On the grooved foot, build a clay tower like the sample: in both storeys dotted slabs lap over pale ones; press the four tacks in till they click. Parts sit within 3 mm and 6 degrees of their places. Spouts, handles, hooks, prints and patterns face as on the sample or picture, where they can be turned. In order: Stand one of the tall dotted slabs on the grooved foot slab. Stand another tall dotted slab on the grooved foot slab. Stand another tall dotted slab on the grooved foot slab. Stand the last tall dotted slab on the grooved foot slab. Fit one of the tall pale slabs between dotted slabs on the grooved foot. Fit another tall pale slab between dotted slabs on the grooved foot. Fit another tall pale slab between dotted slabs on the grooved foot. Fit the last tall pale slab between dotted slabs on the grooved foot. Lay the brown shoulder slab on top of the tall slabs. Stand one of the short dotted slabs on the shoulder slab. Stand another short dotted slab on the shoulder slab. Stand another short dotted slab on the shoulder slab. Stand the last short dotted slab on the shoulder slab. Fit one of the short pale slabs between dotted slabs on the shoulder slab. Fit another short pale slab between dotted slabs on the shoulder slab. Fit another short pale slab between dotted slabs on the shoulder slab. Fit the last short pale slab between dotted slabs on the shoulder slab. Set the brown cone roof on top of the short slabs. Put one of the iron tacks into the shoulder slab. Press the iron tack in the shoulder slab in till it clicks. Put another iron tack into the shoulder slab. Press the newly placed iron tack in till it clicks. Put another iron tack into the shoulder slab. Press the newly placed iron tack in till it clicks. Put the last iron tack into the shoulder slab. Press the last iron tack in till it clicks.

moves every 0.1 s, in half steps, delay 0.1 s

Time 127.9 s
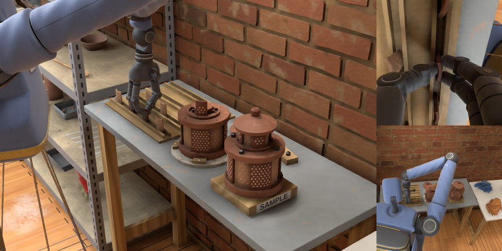C527 R453697663495600496418493444001t500487677i515511679m485510679e493557578

Rt500512494m500492496
Rt500512495i500491497
Rm500491496
hold
R498494502
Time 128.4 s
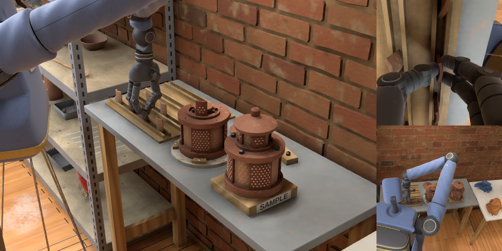C527 R453697663495600496418493444000t500489676i515511678m485510678e493557578

R498466500
R502436498500496500500
R513418487500482500500e475442454
R528414477502466502500e472438436
R543418466502452504500e471442427
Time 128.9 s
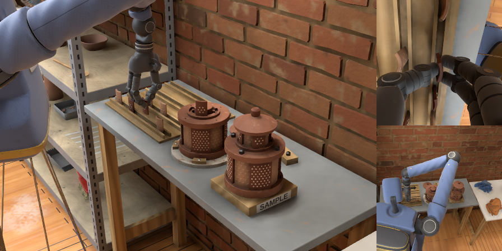C527 R455684661495600496423494437000t500489676i515511678m485510678e488546569

R552420459500442504500e468446425
R558424454500434504500e465448427
R558430452500432504500e463452435
R560434452500430504500e464454443
R560438452498428504500e463456451
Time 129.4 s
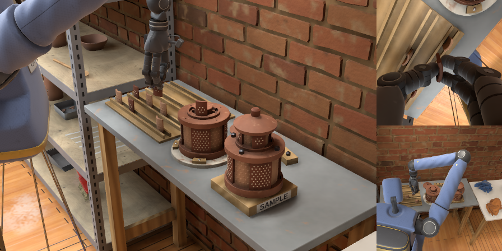C527 R468665650493600495463493407000t500489676i515511678m485510678e480534554

R560444452498428502500e462460464
R560448452498430502500e463460470
R560452452496430502500e466462477
R560456452496428504500e466464483
R560464452496428502500e467466489
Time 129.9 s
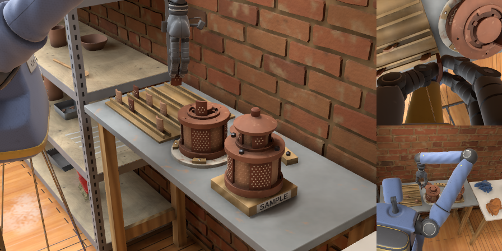C527 R485651636494599490528492404000t500489676i515511678m485510678e469523543

R559468450496428502500e467468493
R558476452496430500500e474474497
R560484452494428501500e478478496
R558500452494430501500e486486497
R556516454494434501500
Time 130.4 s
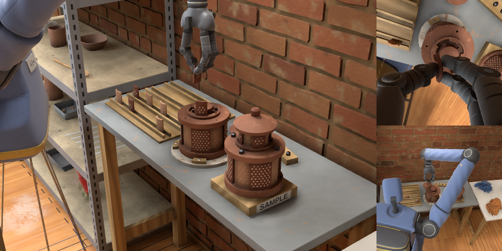C527 R502644622499599485581492441000t500489676i515511678m485510678e461515540

R545540463496444498500
R532556475498458498500
R515556486498478498500
R504544496500490498500
R498524502
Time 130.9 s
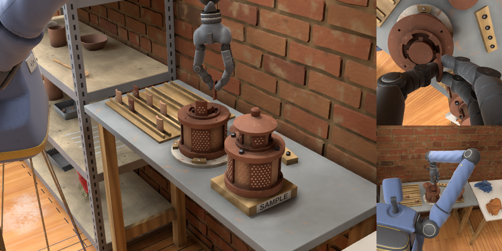C527 R513655612505598483598491481000t500489676i515511678m485510678e464518539

hold
Ri500491496
hold
R498500500
R496508502502500498500
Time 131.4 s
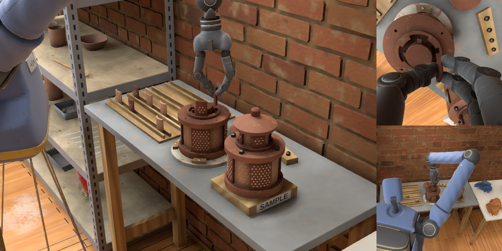C527 R513658612506598484598491483000t500489676i515511678m485510678e465520539

R494516503502500496500e519524484
R494516503e524532482
R498514500e524532484
R498510502
R496506504
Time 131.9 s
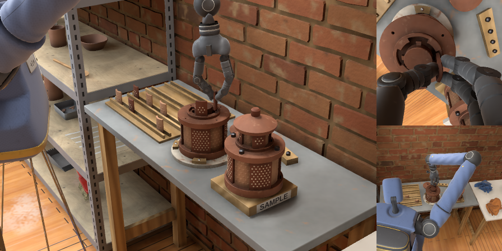C527 R513662612508598485598489483000t500489676i515511678m485510678e469525536

R497502506
R499500506502500500500
R498500500510500499500
R497502492518500500500
R497504486522500500500
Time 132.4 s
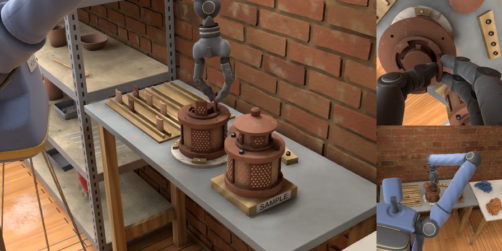C527 R513664613508599487598489482000t500489676i515511678m485510678e470526534

R497508488520500500500
R495504494512500501500
R496500500506500499500
hold
hold
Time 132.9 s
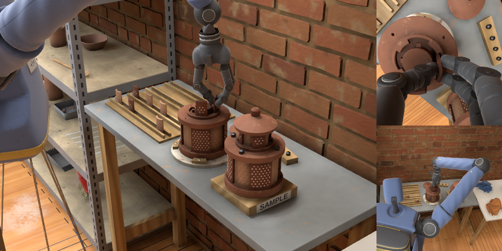C527 R512665611508600501598492481000t500489676i515511678m485510678e469532518

hold
hold
hold
R498498500
hold
R498498500
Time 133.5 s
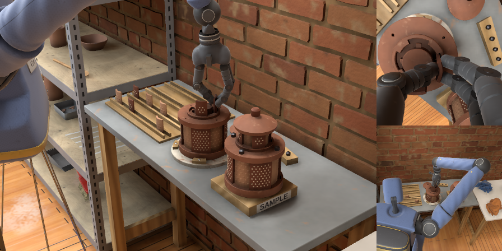C527 R513665611508600501598492481000t500489676i515511678m485510678e469532518

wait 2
R498498502498500500500t500505498i500495498m500496499
Rt500501500i500499500m500499500
Rt500498500i500501500m500501500
Rt500497500i500503500m500503500
Rt500496500i500504500m500504500
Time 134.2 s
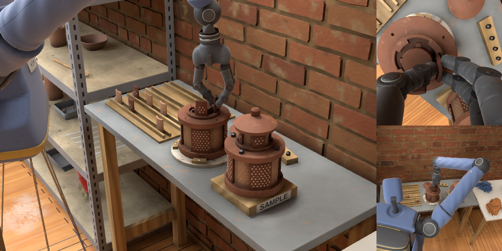C527 R513665611508600500598492481003t500487677i515512678m485512678e469532518

Rt500492500i500508500m500508500
hold
Rt500495500m500505500
hold
hold
hold
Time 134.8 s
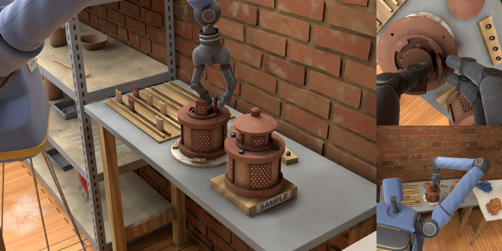C527 R513665611508600500598492481019t500478677i515520678m485520678e469532518

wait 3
R496496502
hold
hold
R498498502
hold
R498492502
R496462502500502500500
R491434507500506500500
R474436523500520500500e479470510
R456458541500536500500e495480529
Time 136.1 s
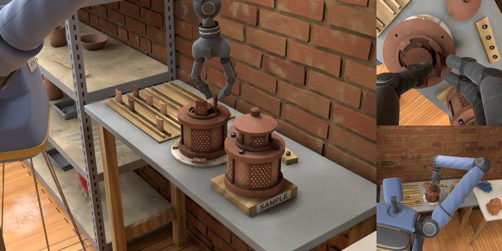C527 R512659611508600500598492479019t500478677i515520678m485520678e466529518

R438482560498554500500e520502542
R429500571498564502500e532510557
R423512576500570502500e531508569
R421516576500572502500e527508574
R417522577500572502500e530514577
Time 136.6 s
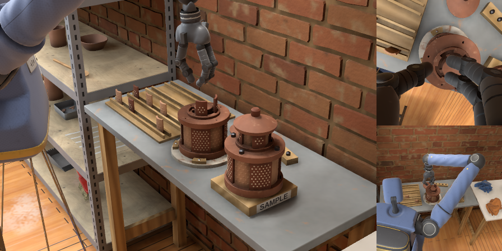C527 R497654627507600496576492436019t500478677i515520678m485520678e469526531

R417524577500572502500e532518579
R419528576500572502500e534524581
R419532576500574502500e534530581
R421534576502572500500e532534581
R421536576502572500500e530538579
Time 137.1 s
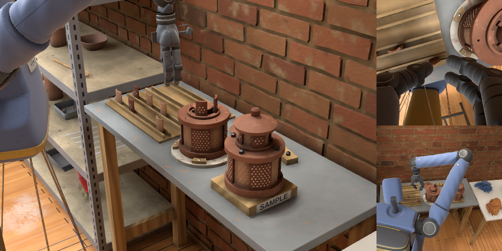C527 R476662647503600492520492402019t500478677i515520678m485520678e477530554

R421538574502572502500e528542582
R421540574502572502500
R423542574502570502500
R425546572502568502500
R426548570502566502500
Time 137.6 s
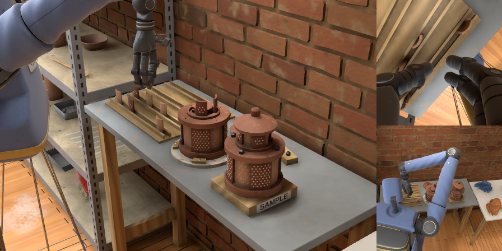C527 R453674669497600494451493413019t500478677i515520678m485520678e485544582

R432550565500562500500e516556581
R445548552500550500500e511550567
R461544536502534500500e510544545
R479526516502516500500
R492508505502506500500
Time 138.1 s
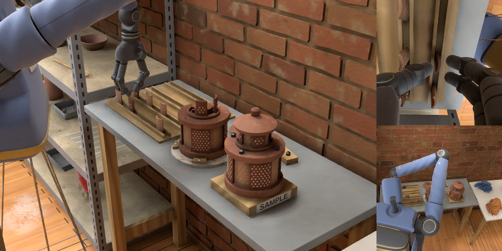C527 R440686683495600495419493442019t500478677i515520678m485520678e488554597

hold
hold
hold
R498498516500490500500
R495498531500480500500
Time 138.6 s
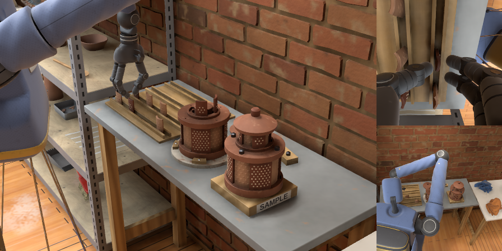C527 R439687683495600496418494444019t500478677i515520678m485520678e488555598

R493500535498476500500
R495498533500478500500
R496498520500486500500
hold
hold
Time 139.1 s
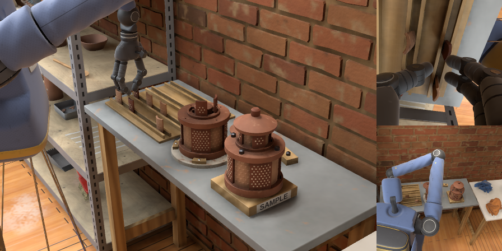C527 R439687690495600495429493430019t500478677i515520678m485520678e486555605

hold
hold
hold
R499504490500508500500
R500508478500516500500
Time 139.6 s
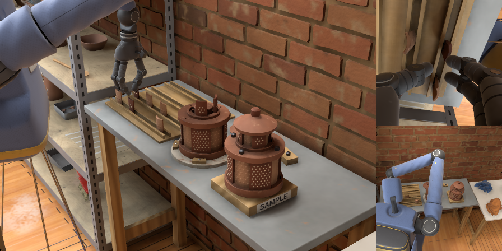C527 R439687690495600495428493431019t500478677i515520678m485520678e486555605

R501512470500520500500
R501516470500520500500
R500526480500514500500
R499532494500508498500
R496530500e505518510
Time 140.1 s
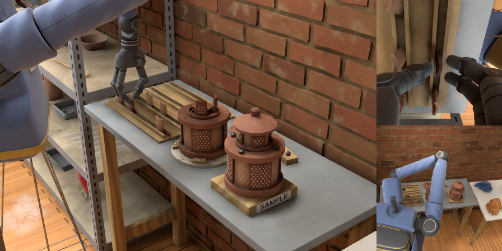C527 R439693683494600496419493442019t500478677i515520678m485520678e490559599

R496522502e503512508
R498512502500500500500
hold
R498498500
hold
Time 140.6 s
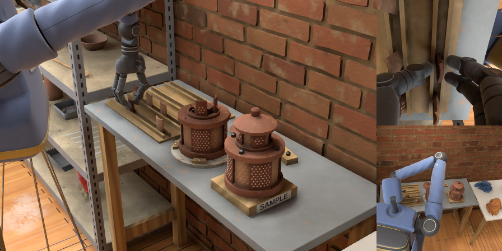C527 R439697684495600496418493443019t500478677i515520678m485520678e490562601

Rt500505500i500495500m500495500
Rt500506500
Rt500506500i500495500m500494500
Rt500506500i500494500m500494500
Rt500506500i500495500m500494500
